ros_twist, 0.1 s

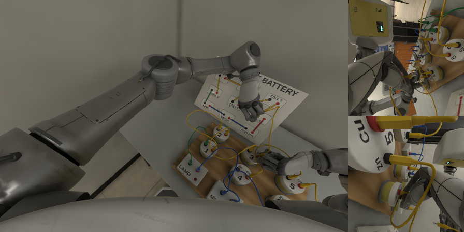R 319 -356 90, 65 52 -56, -63 78 0, 0, tips 18 39 121, 19 60 121, 7 49 67, -11 47 61. L 412 -304 229, -41 -62 -67, 84 -55 0, 0, tips 18 -39 122, 19 -61 123, 7 -48 67, -11 -47 60. Base. Camera 126 -1 617, 59 2 -81, 4 -100 0

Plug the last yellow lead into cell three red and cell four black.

right_twist: {linear: {x: 0.000, y: 0.000, z: 0.000}, angular: {x: 0.00, y: 0.00, z: 0.00}}
right_gripper: {position: 0.000}
right_thumb: {thumb_x: 0.000, thumb_y: -0.009, thumb_z: -0.001}
right_index: {index_x: 0.000, index_y: 0.000, index_z: 0.000}
right_middle: {middle_x: 0.000, middle_y: 0.000, middle_z: 0.000}
right_ring: {ring_x: 0.000, ring_y: 0.000, ring_z: 0.000}
left_twist: {linear: {x: 0.000, y: 0.000, z: 0.000}, angular: {x: 0.00, y: 0.00, z: 0.00}}
left_gripper: {position: 0.000}
left_thumb: {thumb_x: 0.000, thumb_y: 0.000, thumb_z: 0.000}
left_index: {index_x: 0.000, index_y: 0.000, index_z: 0.000}
left_middle: {middle_x: 0.000, middle_y: 0.000, middle_z: 0.000}
left_ring: {ring_x: 0.000, ring_y: 0.000, ring_z: 0.000}
cmd_vel: {linear: {x: 0.000, y: 0.000}, angular: {z: 0.00}}
